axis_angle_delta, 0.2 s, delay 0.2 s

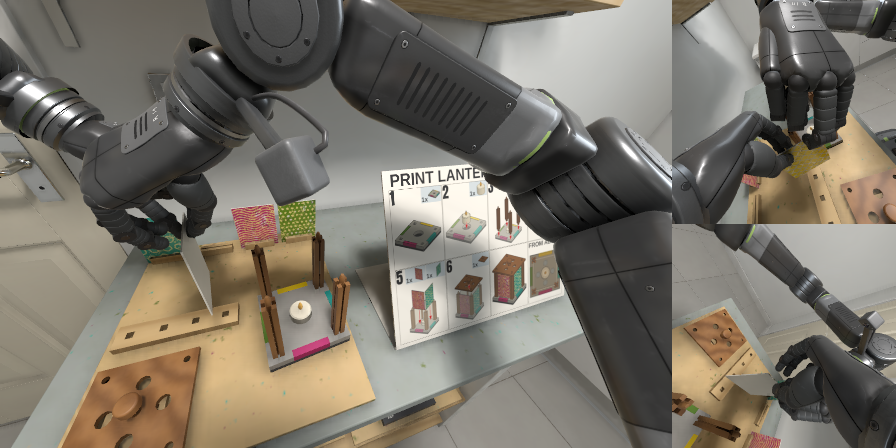R 436 114 242, 39 17 -90, -28 96 5, 18, tips 15 30 125, 24 63 126, 6 63 125, -10 40 66, -22 39 60. L 486 132 211, -18 -14 -97, -24 97 -10, 0, tips 16 -41 124, 24 -53 125, 7 -52 125, -10 -42 56, -22 -41 51. Base. Head -10 21. Camera 215 -15 397, 80 -17 -58, -18 -98 5

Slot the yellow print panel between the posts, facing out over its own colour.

right position: 0.0 -0.2 0.0; thumb: 0.0 0.0 0.0; index: 0.0 0.0 0.0; middle: 0.0 0.0 0.0; ring: 0.1 0.0 0.0; little: 0.0 -0.1 0.0
left position: 0.1 -0.2 0.0; rotation: 0.26 0.41 0.87 0.1; thumb: 0.0 -1.7 -0.6; index: -0.1 0.6 -0.2; middle: -0.1 0.9 -0.5; ring: 0.0 0.0 0.0; little: 0.0 -0.1 0.0
base: 0.0 0.0 0.0
